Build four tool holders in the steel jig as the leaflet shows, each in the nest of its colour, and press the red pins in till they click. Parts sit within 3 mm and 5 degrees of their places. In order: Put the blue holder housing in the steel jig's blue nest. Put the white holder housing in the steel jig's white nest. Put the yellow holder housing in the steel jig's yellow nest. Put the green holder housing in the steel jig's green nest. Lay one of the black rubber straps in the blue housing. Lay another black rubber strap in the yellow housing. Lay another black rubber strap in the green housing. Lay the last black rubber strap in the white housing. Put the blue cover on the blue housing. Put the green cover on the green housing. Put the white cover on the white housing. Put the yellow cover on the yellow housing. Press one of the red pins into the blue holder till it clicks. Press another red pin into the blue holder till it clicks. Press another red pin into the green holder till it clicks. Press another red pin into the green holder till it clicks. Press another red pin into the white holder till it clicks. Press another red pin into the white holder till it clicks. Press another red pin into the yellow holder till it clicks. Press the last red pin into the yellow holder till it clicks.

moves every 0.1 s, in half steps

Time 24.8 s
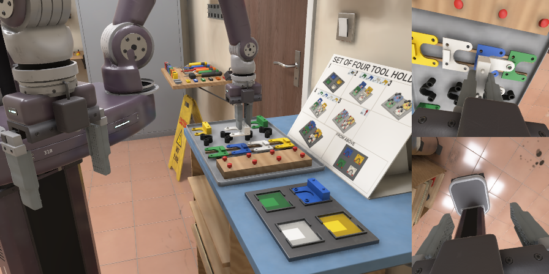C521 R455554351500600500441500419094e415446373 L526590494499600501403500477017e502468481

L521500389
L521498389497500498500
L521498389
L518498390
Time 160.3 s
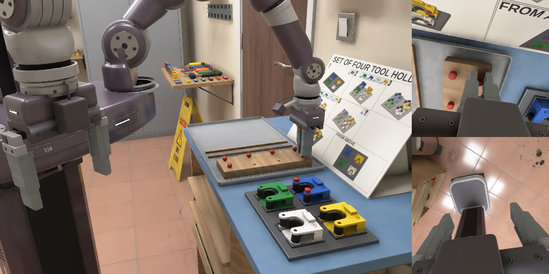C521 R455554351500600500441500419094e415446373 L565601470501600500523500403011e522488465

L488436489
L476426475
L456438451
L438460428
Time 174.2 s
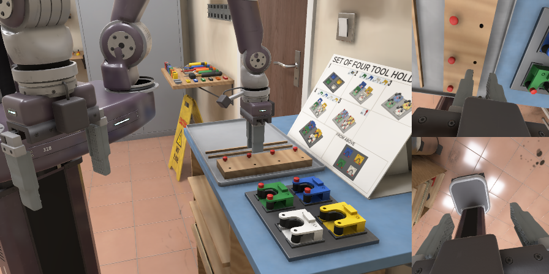C521 R455554350500600500441500419094e415445373 L529591461500600499523499403024e506468458

L491514585
L491520563
L493524537
L495524516
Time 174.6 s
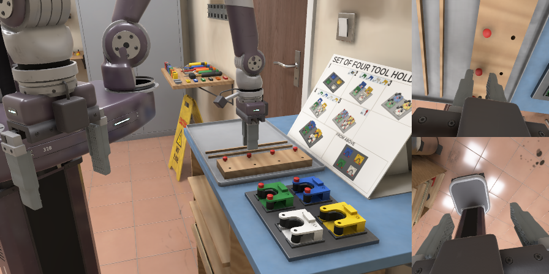C521 R455554351500600500441500419094e415445373 L528596472500600499523499403024e507471468

L496514505
L499504502
hold
hold
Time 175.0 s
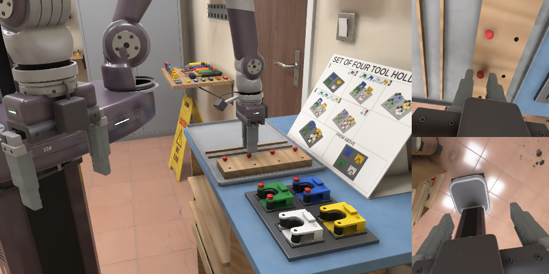C521 R455554351500600500441500419094e415445373 L528597472500600499523499403024e508473468

Re491510506 L498506499502500501500e500510497
L501514498
L500518500
L500516500
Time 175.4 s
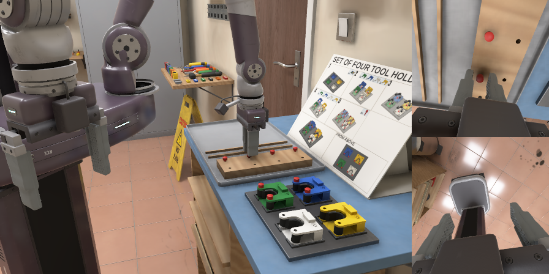C521 R455554351500600500441500419094e413447374 L528600472500600500523500403024e509475468

L497514500
L497508500
hold
L498500499
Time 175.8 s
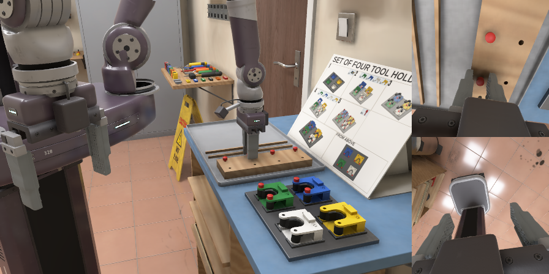C521 R455554351500600500441500419094e413447374 L528602472500600500523500403024e510477468

L498498499501500498476
hold
hold
hold
L498496499
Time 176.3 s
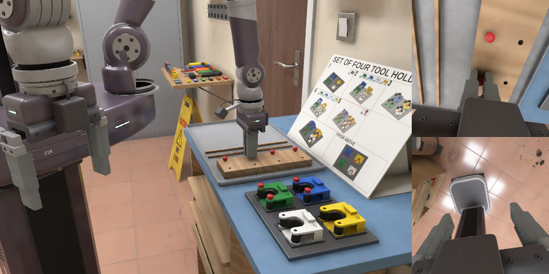C521 R455554351500600500441500419094e413447374 L528602472500600500523500403011e510477468

L498480499
L498460499
L498438489
L500428473
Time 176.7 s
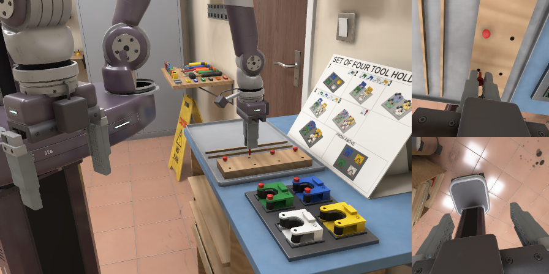C521 R455554351500600500441500419094e414447374 L528593471501600501524500403011e506471467

L503440441499500502500
L507460411
L511480397
L511490392
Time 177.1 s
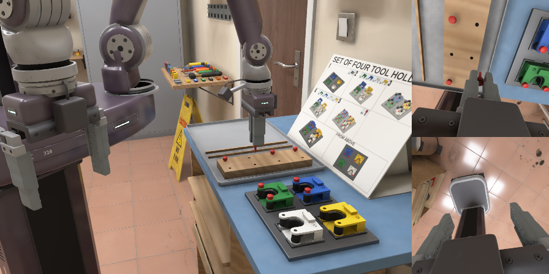C521 R455554350500600500441500419094e413447374 L531585453500600502524501403011e501465456

L510496391
L508498390
L507500391
L509500393
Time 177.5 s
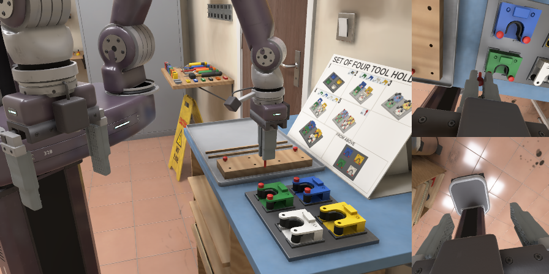C521 R455554350500600500441500419094e413447374 L534585431500600502524502403011e501466442

L509500393
L509500393
L509502395
L508506400
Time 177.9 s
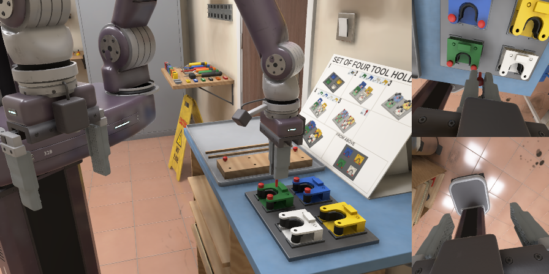C521 R455554350500600500441500419094e413447374 L537585409500600502524502403011e502470430

L507512419
L505518442
L501522468497500500500
L499524487
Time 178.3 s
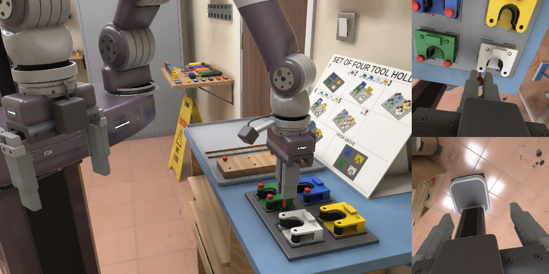C521 R455554350500600500441500419094e413447374 L538590398500600501524501403011e503476422

L498518499
L499510502
hold
hold
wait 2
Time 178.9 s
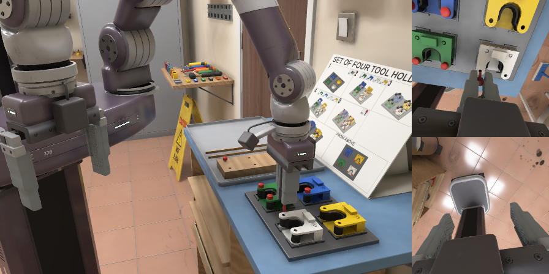C521 R455554350500600500441500419094e413447374 L538592398500600500524501403011e504478421

hold
L497498500
L496500499
L494504501
L497508500
L499510502
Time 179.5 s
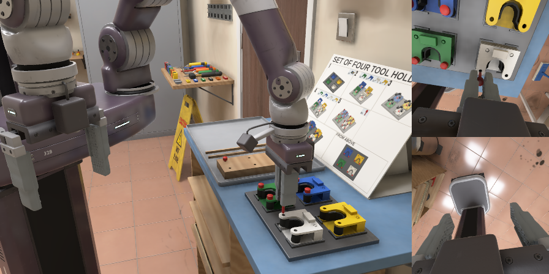C521 R455554350500600500441500419094e413447374 L537593398500600500524501403011e504479421

L499510502
L499510502
L497510500
L497510500
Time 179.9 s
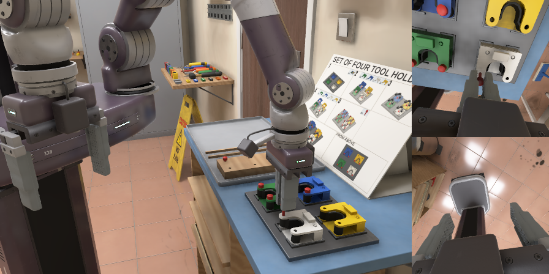C521 R455554350500600500441500419094e413447374 L537595398500600501524501403011e505480420

L499510502
L499510502
L499512502
L499514502
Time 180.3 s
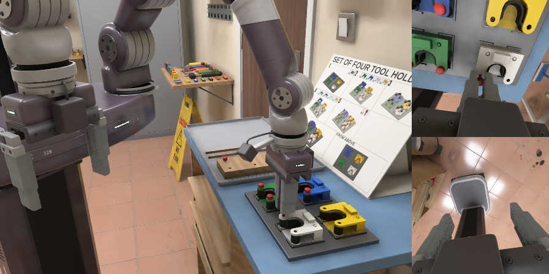C521 R455554350500600500441500419094e413447374 L537597398500600500524500403011e506482420

L499514502
L497514500
L497516500
L499518502
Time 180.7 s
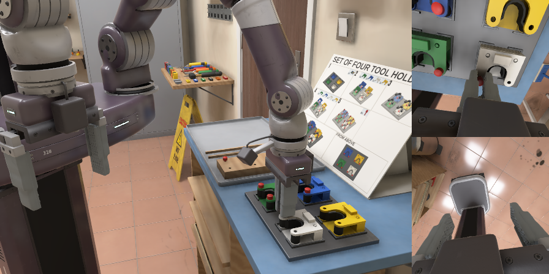C521 R455554351500600500441500419094e414447374 L537599398500600500524500403011e507483419

L499514502
hold
hold
L497502500
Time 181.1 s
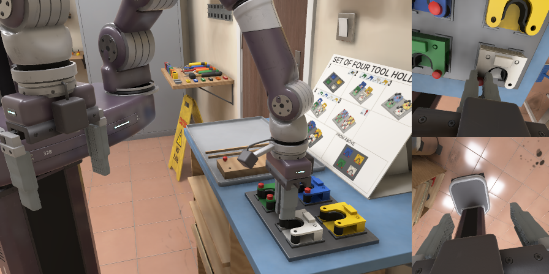C521 R455554350500600500441500419094e414447374 L537600398500600500524501403011e507484419

L497500500500500500513
L497498500
hold
hold
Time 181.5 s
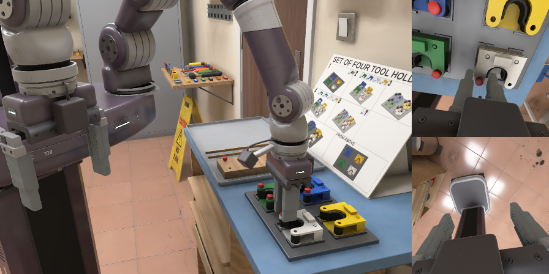C521 R455554350500600500441500419094e413447374 L537600398499600501523501403024e507484419

L498494503
L499480504
L497462510
L492456539
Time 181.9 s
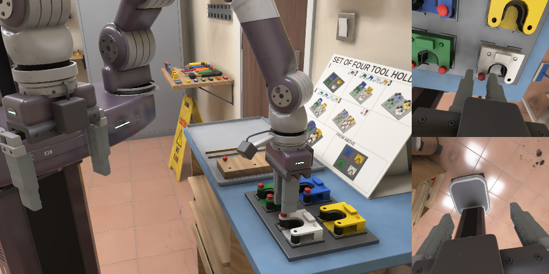C521 R455554350500600500441500419094e413447374 L537595399500600500523500403024e506481420

L483462572
L478476592
L474486604
L470494607
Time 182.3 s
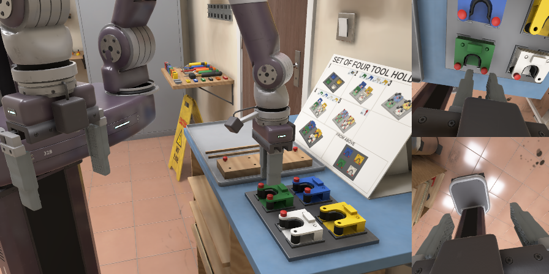C521 R455554350500600500441500419094e413447374 L532591419500600500524500403024e503472432

L467498607
L464500607
L460500607
L458500606
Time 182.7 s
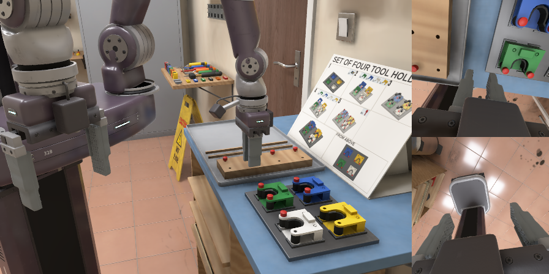C521 R455554350500600500441500419094e414447374 L524591441500600499523499403024e502468444

L457500604
L455504603
L454508598503500500500
L459514584
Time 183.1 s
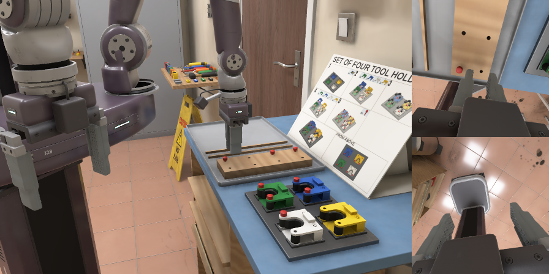C521 R455554351500600500441500419094e414447374 L515592461500600499523499403024e500466458

L468518565
Re500498500 L481522540e498522530
Re500496500 L492524519e495526514
L498516506e498518503
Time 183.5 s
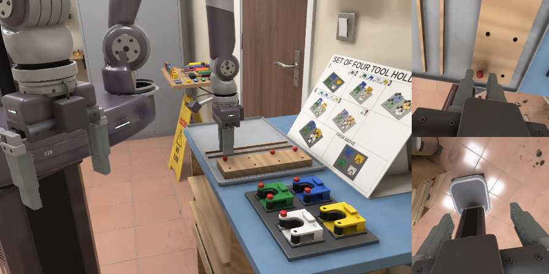C521 R455554351500600500441500419094e414446374 L511597468500600500523500403024e500470465

hold
hold
hold
L497506500
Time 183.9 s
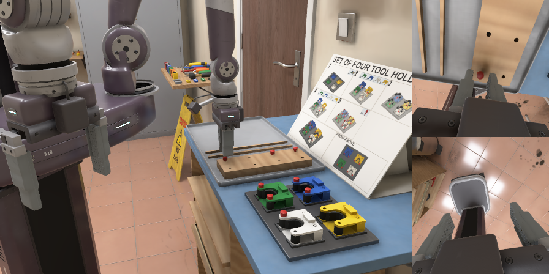C521 R455554351500600500441500419094e414447374 L511597468500600500523500403024e500471465

L498514499
L498518499e525514503
Re500502500 L498516499e532514503
L500514500500500497500e525512506
